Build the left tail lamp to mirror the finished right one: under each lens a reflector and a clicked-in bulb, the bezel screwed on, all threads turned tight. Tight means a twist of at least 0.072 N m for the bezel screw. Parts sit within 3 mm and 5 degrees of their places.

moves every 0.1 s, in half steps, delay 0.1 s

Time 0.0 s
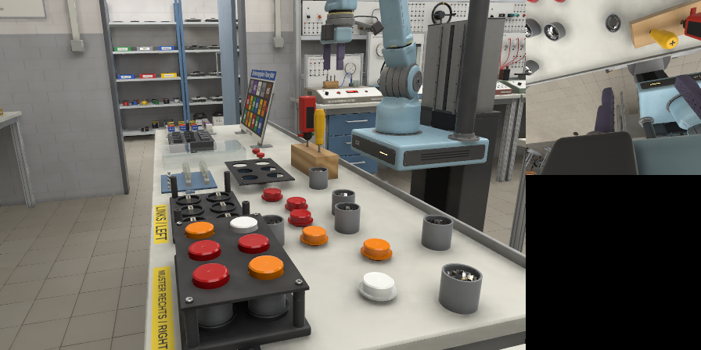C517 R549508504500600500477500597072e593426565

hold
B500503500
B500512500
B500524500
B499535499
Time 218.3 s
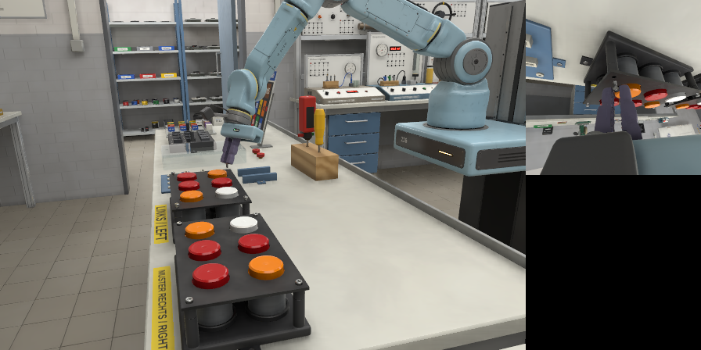C517 R476561487472588463580500440008e545457515

hold
R499504501
R497508500
R499510499
R500510497
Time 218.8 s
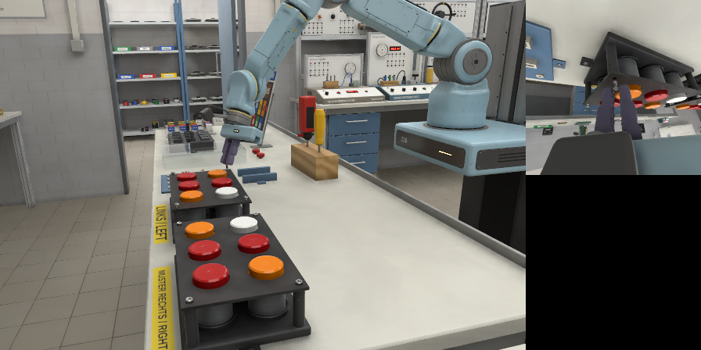C517 R476562487472588463580500440008e545458515

R500512500
R500514500
R501510499
hold
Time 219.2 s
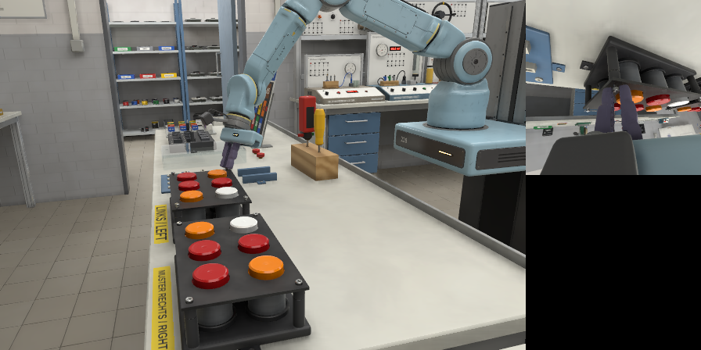C517 R476564487472588463580500440008e544459516

R501506499500500500500
hold
R500500500
hold
hold
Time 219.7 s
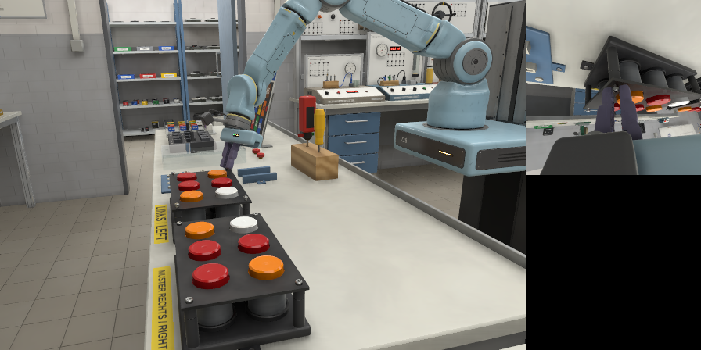C517 R476564487471588463580500440008e544459516

hold
hold
R500500500500500500510
hold
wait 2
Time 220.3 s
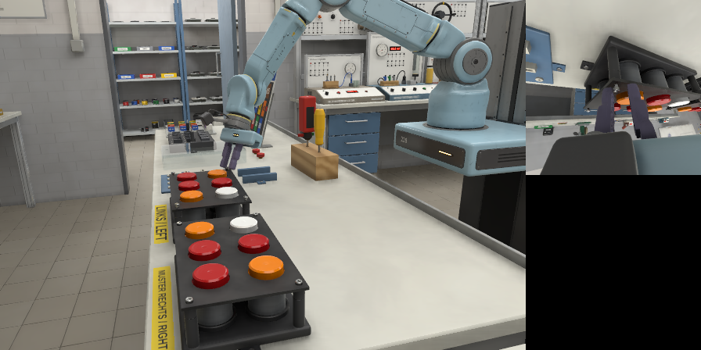C517 R476564487471588463580500440018e544459516

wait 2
R499502499500500500540
R499504499500500500540
R500496500500500500540
R503482503500500500532
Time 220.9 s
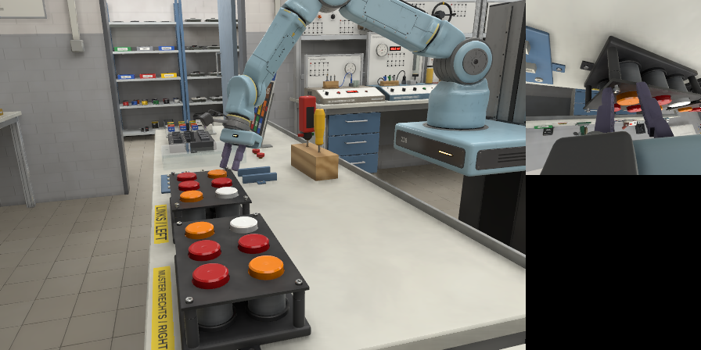C517 R476564487471588463580500440041e544459516

R514450517
R527426533500498500500
R535432541501492499500
R537452543503482497500
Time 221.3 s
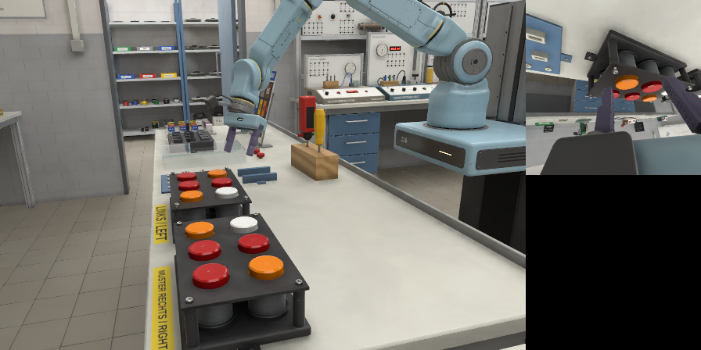C517 R480553492472588463581501441060e549451518

R546456553501468496500
R562448568501456496500
R573444582501454496500
R579444588500456497500
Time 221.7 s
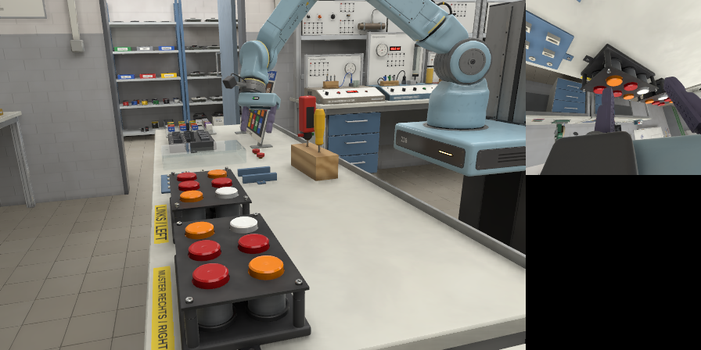C517 R493541507485590458594500467060e558438530

R583442592497458497500
R583440592496458496500
R582442591494458497500
R580444589493458499500
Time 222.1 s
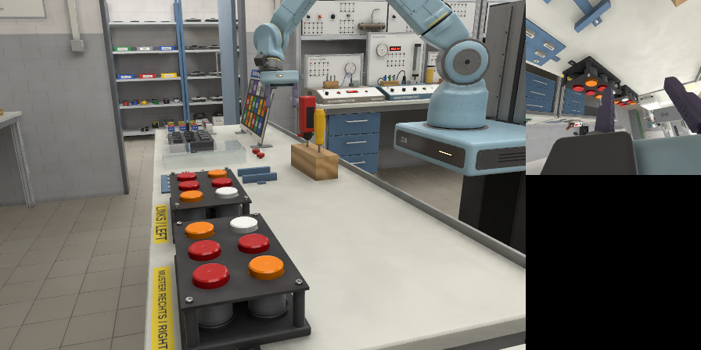C517 R510528526500589453600499497060e570429543

R572452578490456499500
R559464563489456500500
R549478555492468500500e527494541
R545488551496482499500e522496534
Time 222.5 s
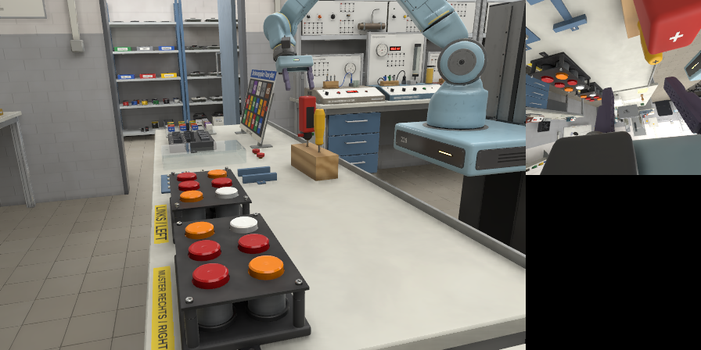C517 R524520541513585450597500526060e578425553

R534510540
R521526527
R511522514500498500500
hold
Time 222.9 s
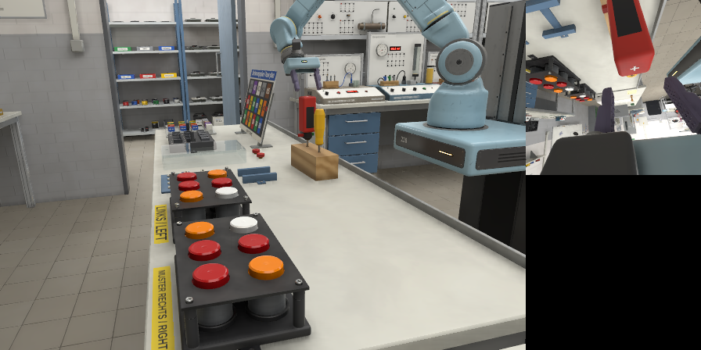C517 R529523548516585449596500529060e580426557

R500500500500500500500
hold
hold
hold
R503522500
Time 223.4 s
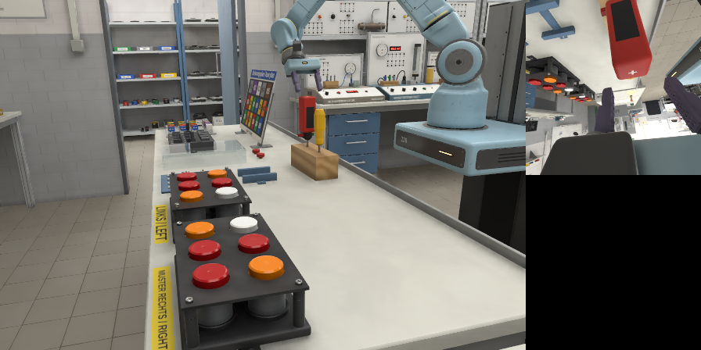C517 R529523548516585449596500529060e580426557

R504544501
R504558501
R503560500
R504554501
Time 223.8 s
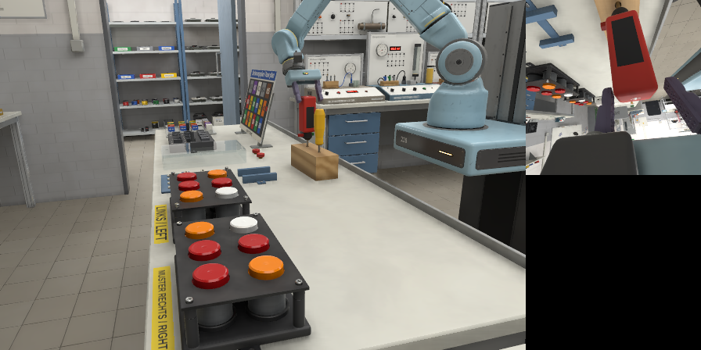C517 R530534548516585449596500530060e575431560

R504540501
R504520501
R503506500
hold
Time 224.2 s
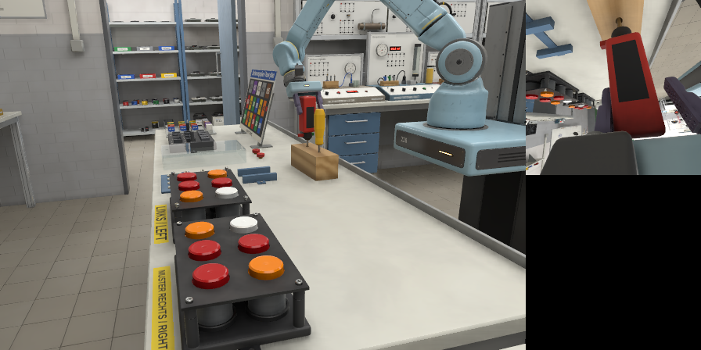C517 R530540548516585449596500530060e572434562

R500500500
hold
hold
R500500500500500500460
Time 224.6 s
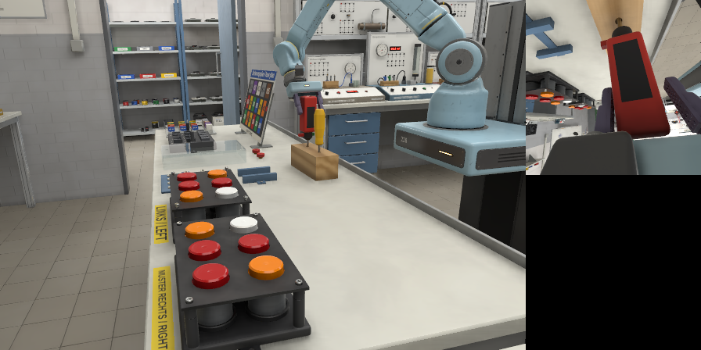C517 R530540548516585449596500529060e572434562

R500500500500500500460
R500500500500500500460
R500500500500500500460
R500500500500500500460
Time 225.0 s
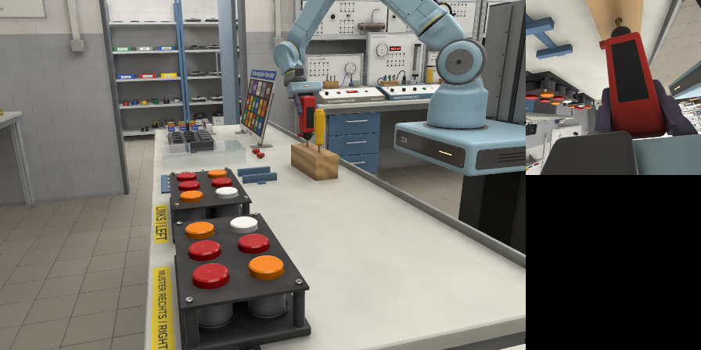C517 R530540548516585449596500529042e572434562

R500500500500500500490
R500500500500500500490
R500500500500500500490
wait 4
R499474499
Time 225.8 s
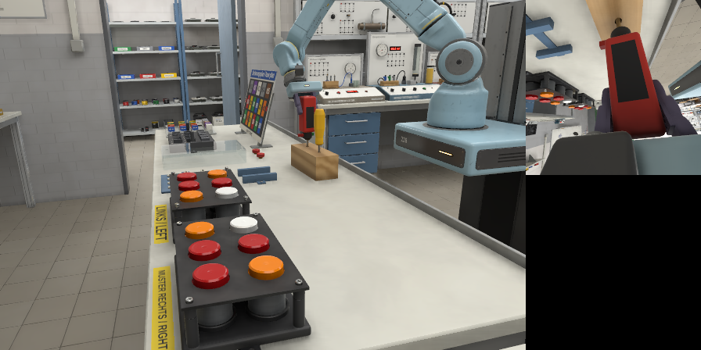C517 R530540548516585449596500529042e572434562

R499446499
R500428500
R500422500
R499422501
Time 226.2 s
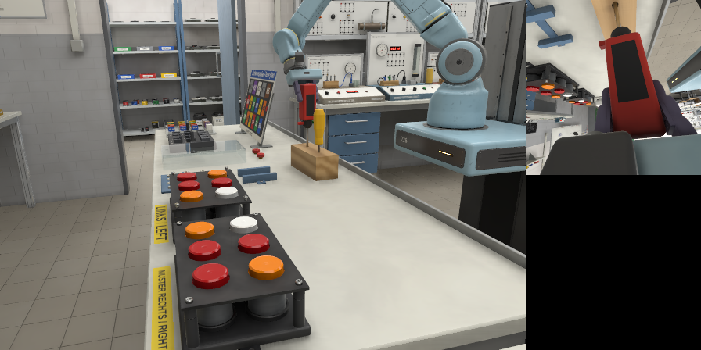C517 R530529548516585449596500529042e577429559

R497426497
R490436479
R483448455500502500500
R473466431500508500500
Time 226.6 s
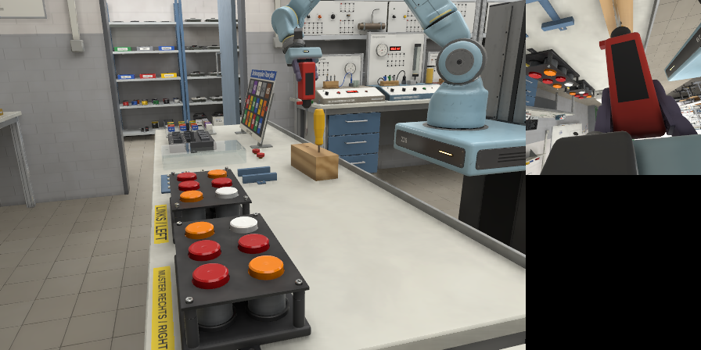C517 R529513543515585450596500529042e584421552

R465482414501514501500
R457494397503518500500e490496459
R454500382503520500500
R450504375501522501500
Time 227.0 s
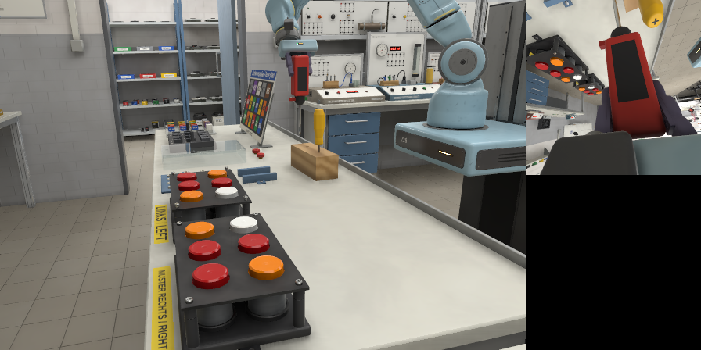C517 R521511525510586450598500519042e583420545

R450508372501520501500
R451510374500520500500
R450510372500520500500
R450512375501518501500
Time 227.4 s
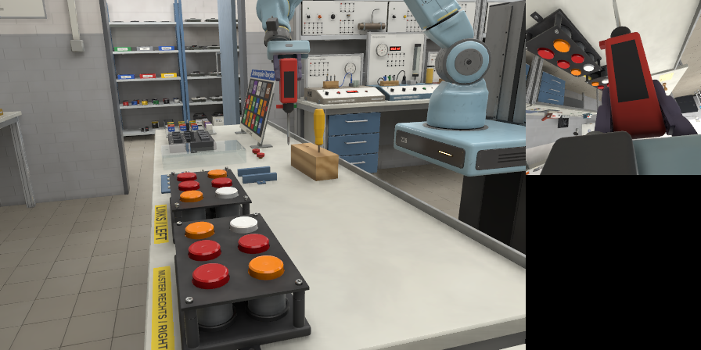C517 R511513497502586449600500504042e577422533

R450512375501518501500
R450512375500520500500
R450510375499520501500
R450510372499518501500
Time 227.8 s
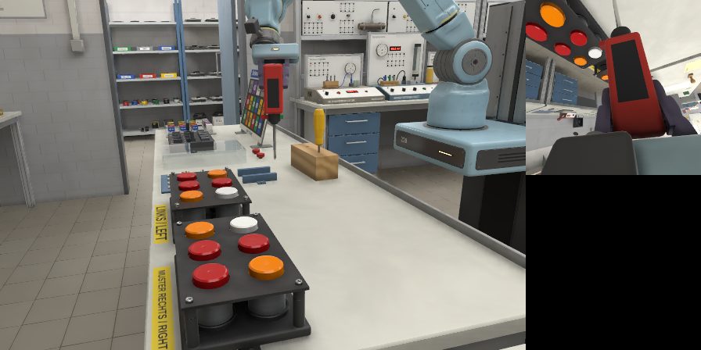C517 R500515470495586450599500490042e570427518

R450510375499518501500
R450510375499518501500
R451510380499518501500
R461508401499516501500
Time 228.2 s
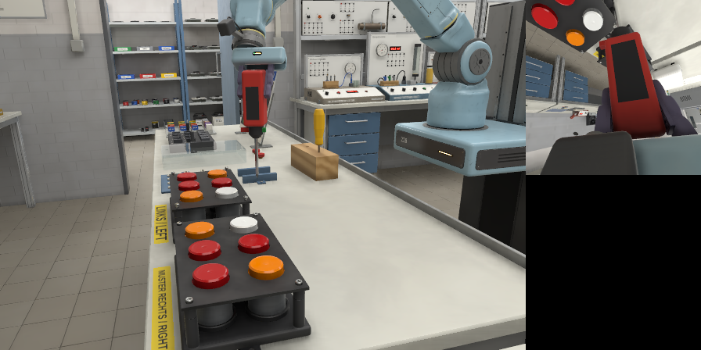C517 R490518443488586450597500477042e563437500

R473504431497510503500
R485500467
R494500491500502500500
R499500501500502500500
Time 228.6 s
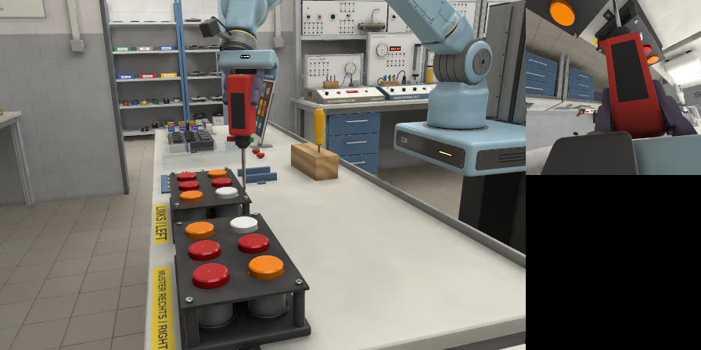C517 R485519430484585451595500470042e561445489

hold
hold
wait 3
R499498501
hold
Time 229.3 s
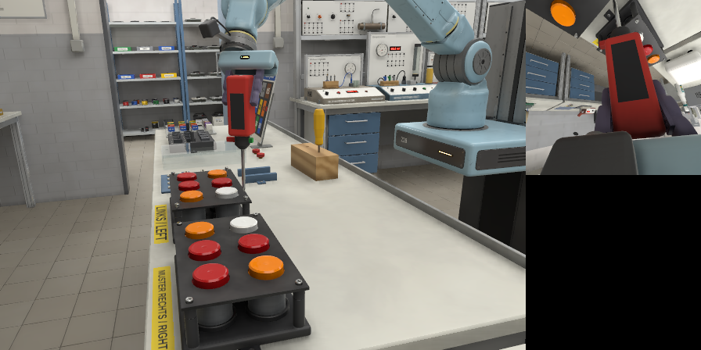C517 R485519430484585450595501470042e561445489

hold
hold
R506506503
R508514503e496498510
R506512503
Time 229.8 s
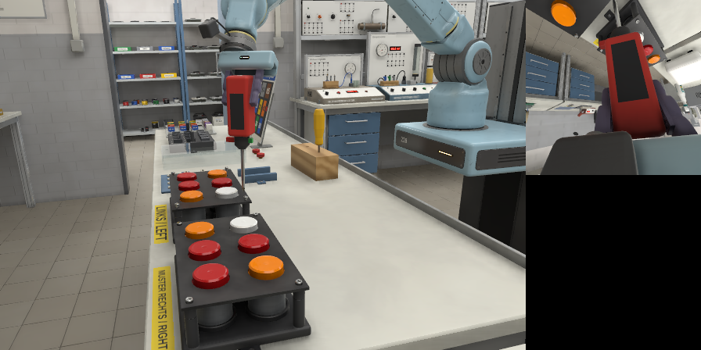C517 R485520431484585451595501470042e560444490

R503508503
R503504500
R500504500
hold
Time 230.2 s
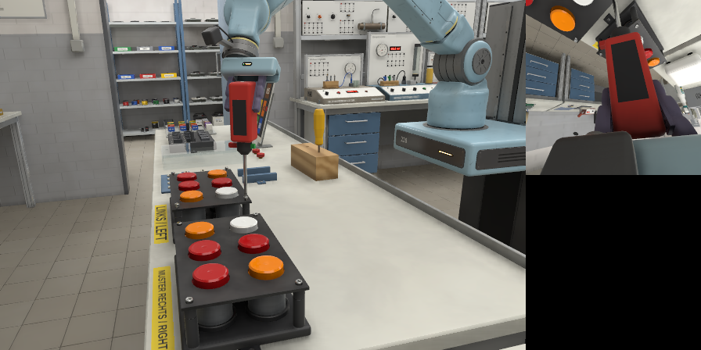C517 R486522431483585450595501470042e560445490

hold
hold
R501498501
R503496500
R503494500
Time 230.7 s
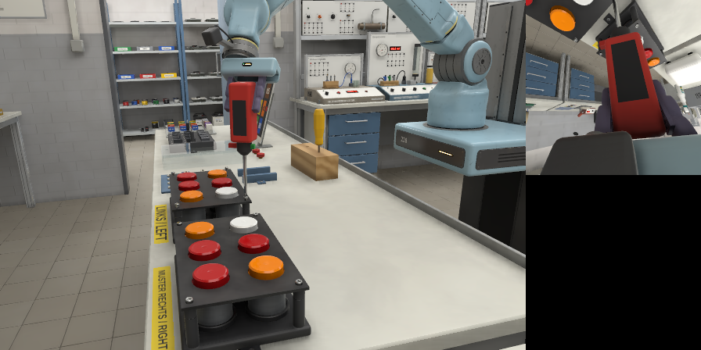C517 R486522431483585450595501470042e560445490

R504494499
R504498499
R501502499
R500504500
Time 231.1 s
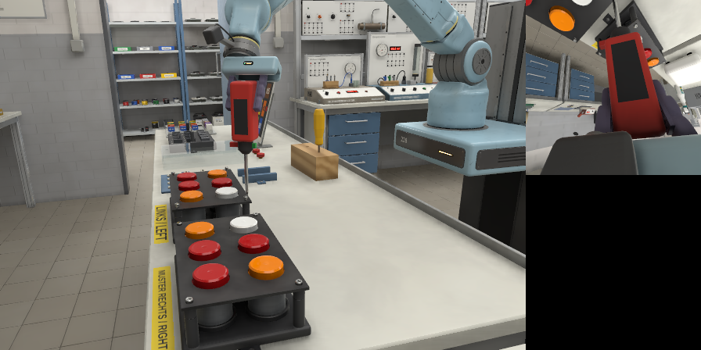C517 R487522431484585451595501470042e560444490

R500506500
hold
hold
R500502500
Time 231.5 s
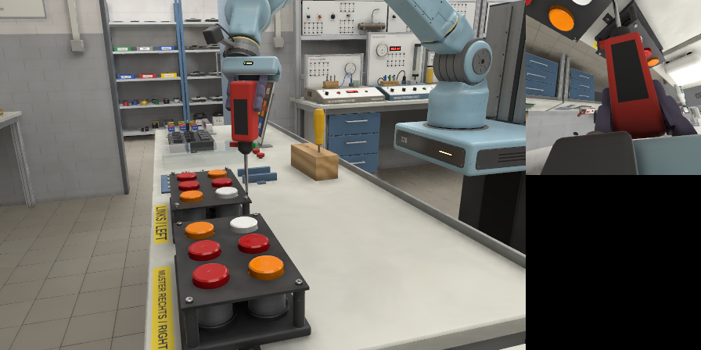C517 R486522431484585450595501470042e560444490

R500500503
R497498503
R494498503
R494500503
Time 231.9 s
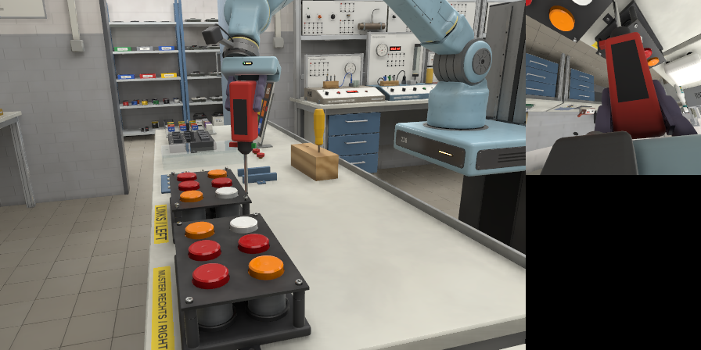C517 R486522431484585450595500470042e560445490

R497500500
R500502500
R500504500
hold
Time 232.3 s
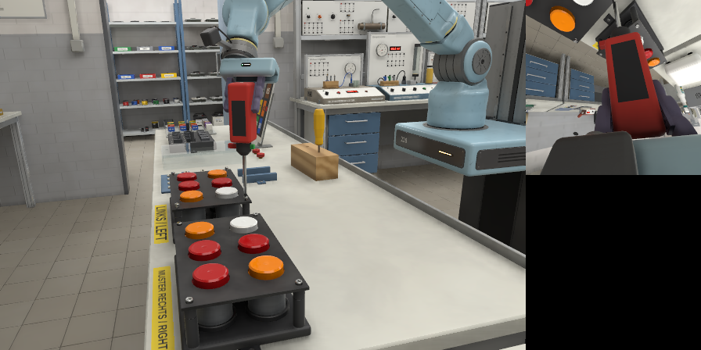C517 R486522431484585450595500470042e560445490

hold
R499496501
R500492500
R501492499
R503494497
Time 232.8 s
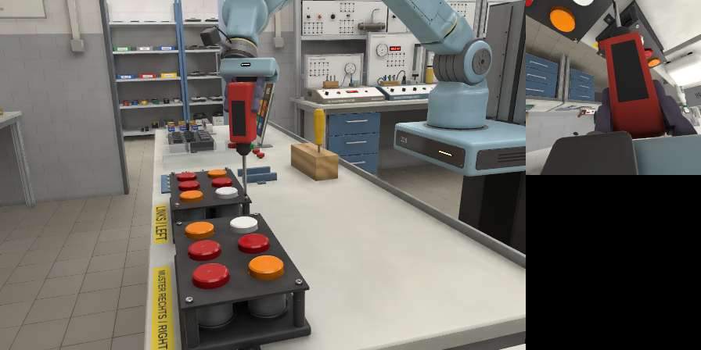C517 R485522431484585450595500470042e560445490

R503500497
R501502499
R501504499
hold
